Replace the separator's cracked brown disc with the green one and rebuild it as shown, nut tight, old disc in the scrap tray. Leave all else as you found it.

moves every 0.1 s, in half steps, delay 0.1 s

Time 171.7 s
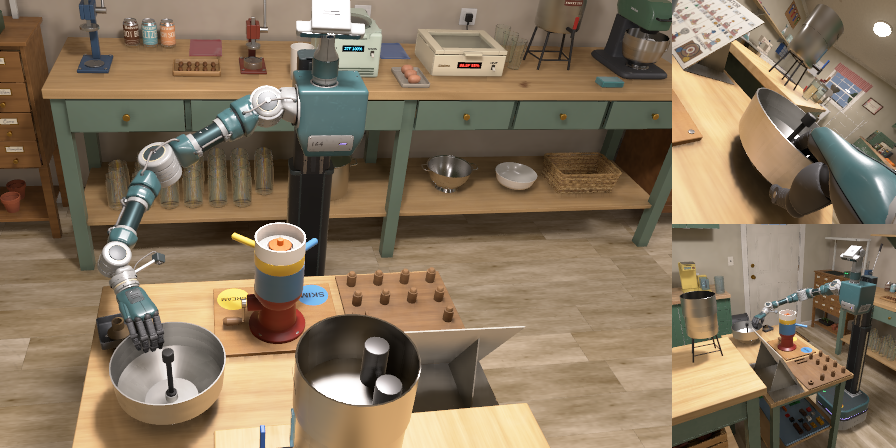C534 R413785530524592469555461427019t515530624i521564626m504564626r487564622l472567609e397725638

Rt500504500i500495500m500495500r500495500l500501500
Rt500504500i500494500m500494500r500495500
Rt500504500i500494500m500494500r500495500
Rt500504500i500499500m500494500r500495500
Rt499500500i500499500m500497500r500494500
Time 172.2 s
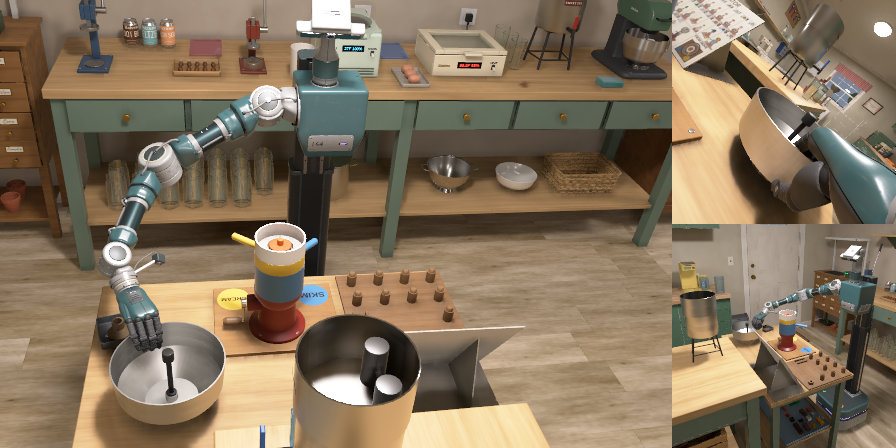C534 R413786530523592469556461427005t515536624i521556626m504556626r487557622l472567609e398725638

Rt501510497i500494498m500499499r500494500
Rt502518492i499488495m500497497r501497499l500499500
Rt503525489i499485494m500496497r501495498
Ri499489495r501494497
Ri499489495m500497498r501495498l501499500
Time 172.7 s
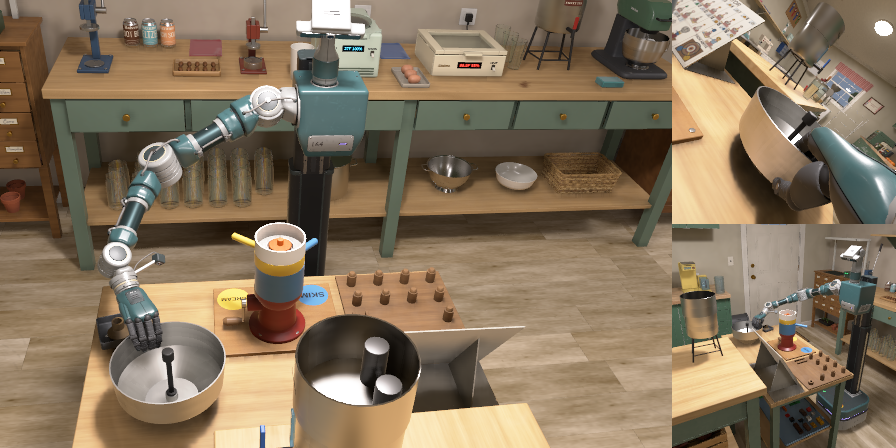C534 R413786530523592469556462426000t516538624i521553625m504551624r487553622l472566609e398725638

hold
hold
Rm501497499l500499500
hold
R502494502
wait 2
R502484504
R502472504
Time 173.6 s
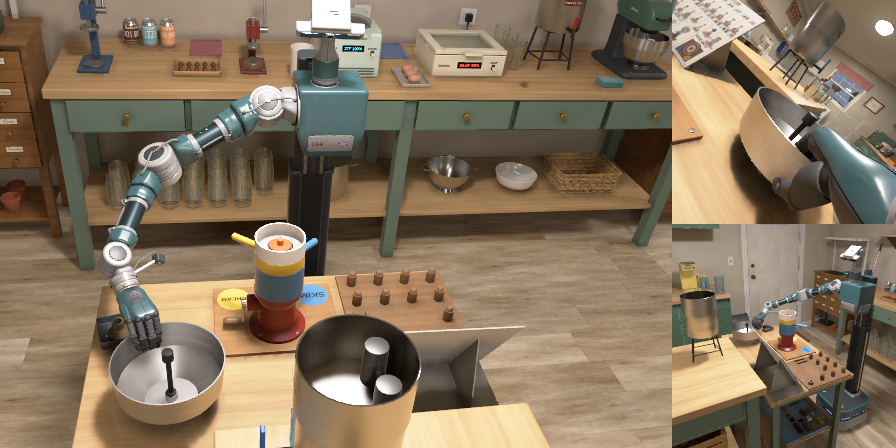C534 R413786530523592470556462426000t516538624i520553625m505551624r488552622l472565609e398724638

R502464502
R502464502i500490497
R502474504496500498500
R502486504
hold
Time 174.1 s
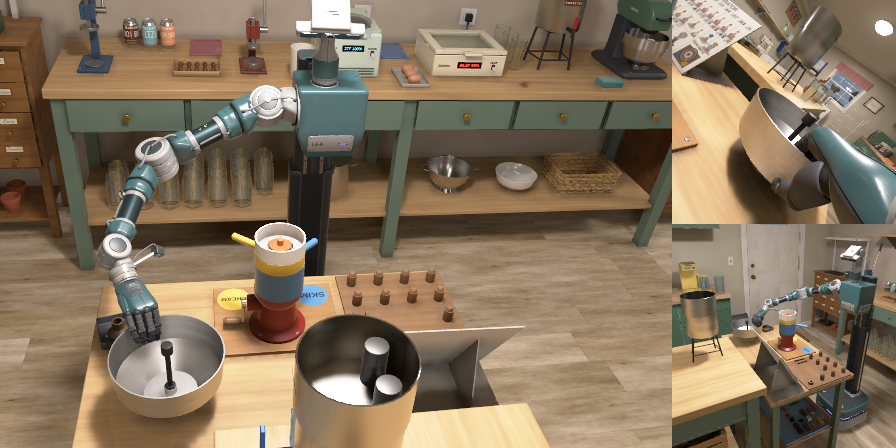C534 R413780530523593470556462426000t516538624i521552625m505551624r488552622l472565609e395721639

R502494502494500497500
R502494502
hold
Rt501524490i499491496m500498499r500495497l500499500
hold
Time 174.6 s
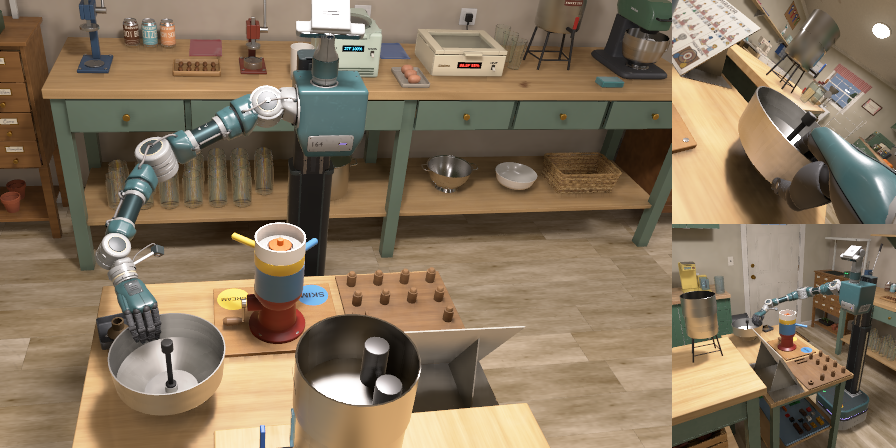C534 R413779530523592469556461427000t516538624i521552625m505550624r488552622l472565609e395721640

R504496502
hold
hold
hold
R502470502
